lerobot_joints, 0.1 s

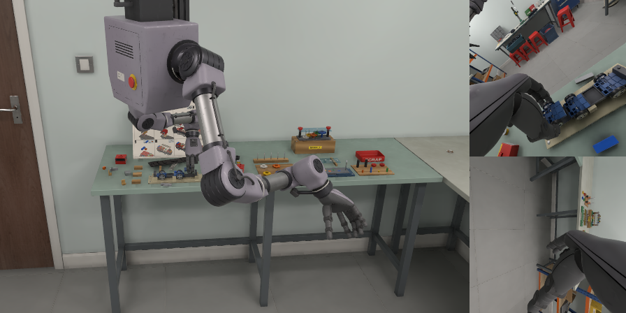R joints -26 41 110 0 -66 6, 321 -551 192, -23 -61 -76, 95 2 -30, 96, tips 15 -12 123, 26 105 124, 5 106 125, -16 106 122, -40 102 103. L joints 9 20 74 47 -103 -123, 358 366 63, 3 7 -100, 49 87 8, 43, tips 15 -17 124, 23 -74 125, 5 -75 125, -12 -42 56, -28 -40 51. Torso joints 646. Base. Camera -653 -1281 934, 56 73 -39, 80 -60 2
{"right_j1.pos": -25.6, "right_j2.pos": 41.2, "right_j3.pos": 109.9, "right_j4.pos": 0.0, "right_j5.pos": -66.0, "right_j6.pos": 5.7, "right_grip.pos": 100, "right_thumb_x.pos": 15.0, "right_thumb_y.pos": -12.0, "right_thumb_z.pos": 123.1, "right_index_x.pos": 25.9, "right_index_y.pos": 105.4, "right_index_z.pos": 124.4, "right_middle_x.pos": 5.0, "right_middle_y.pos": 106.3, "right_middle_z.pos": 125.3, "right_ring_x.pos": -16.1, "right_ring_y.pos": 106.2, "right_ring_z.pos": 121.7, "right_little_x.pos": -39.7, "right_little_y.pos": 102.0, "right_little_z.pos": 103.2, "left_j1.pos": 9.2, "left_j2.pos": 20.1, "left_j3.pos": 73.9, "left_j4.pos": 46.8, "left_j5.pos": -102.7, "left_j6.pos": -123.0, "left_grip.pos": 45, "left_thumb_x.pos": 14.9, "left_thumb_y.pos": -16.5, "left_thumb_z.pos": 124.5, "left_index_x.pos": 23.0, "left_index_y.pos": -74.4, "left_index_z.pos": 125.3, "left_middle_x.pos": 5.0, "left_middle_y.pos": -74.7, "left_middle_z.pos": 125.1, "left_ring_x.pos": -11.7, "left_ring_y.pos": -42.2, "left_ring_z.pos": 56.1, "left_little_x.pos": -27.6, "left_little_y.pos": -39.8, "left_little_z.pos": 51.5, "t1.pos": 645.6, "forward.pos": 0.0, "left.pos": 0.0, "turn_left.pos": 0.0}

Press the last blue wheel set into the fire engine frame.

{"right_j1.pos": -25.7, "right_j2.pos": 41.3, "right_j3.pos": 109.9, "right_j4.pos": 0.0, "right_j5.pos": -66.0, "right_j6.pos": 5.8, "right_grip.pos": 100, "right_thumb_x.pos": 15.0, "right_thumb_y.pos": -12.0, "right_thumb_z.pos": 123.1, "right_index_x.pos": 25.9, "right_index_y.pos": 105.4, "right_index_z.pos": 124.4, "right_middle_x.pos": 5.0, "right_middle_y.pos": 106.3, "right_middle_z.pos": 125.3, "right_ring_x.pos": -16.1, "right_ring_y.pos": 106.2, "right_ring_z.pos": 121.8, "right_little_x.pos": -39.7, "right_little_y.pos": 102.0, "right_little_z.pos": 103.2, "left_j1.pos": 9.5, "left_j2.pos": 19.9, "left_j3.pos": 73.0, "left_j4.pos": 46.4, "left_j5.pos": -102.2, "left_j6.pos": -123.4, "left_grip.pos": 29, "left_thumb_x.pos": 16.7, "left_thumb_y.pos": -34.6, "left_thumb_z.pos": 121.4, "left_index_x.pos": 22.0, "left_index_y.pos": -64.6, "left_index_z.pos": 123.4, "left_middle_x.pos": 5.0, "left_middle_y.pos": -65.3, "left_middle_z.pos": 122.6, "left_ring_x.pos": -11.5, "left_ring_y.pos": -41.5, "left_ring_z.pos": 56.4, "left_little_x.pos": -27.4, "left_little_y.pos": -39.8, "left_little_z.pos": 51.4, "t1.pos": 645.6, "forward.pos": 0.0, "left.pos": 0.1, "turn_left.pos": 0.0}
